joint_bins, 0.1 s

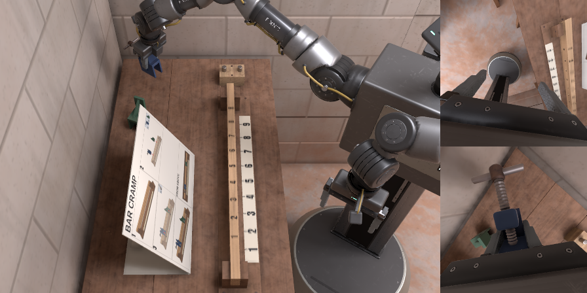R joints 12 117 -69 70 -42 29 -15, 118 -890 179, -8 -21 -97, -99 10 6, 38. L joints 136 -7 -103 103 -58 40 -154, 382 -64 330, 0 0 -100, 0 -100 0, 110. Torso joints 741. Base. Camera 959 -41 1251, -50 -33 -80, -55 83 1

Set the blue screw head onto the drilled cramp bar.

125 136 136 141 126 129 123 1 128 128 128 128 128 128 128 255 128 128 128 128
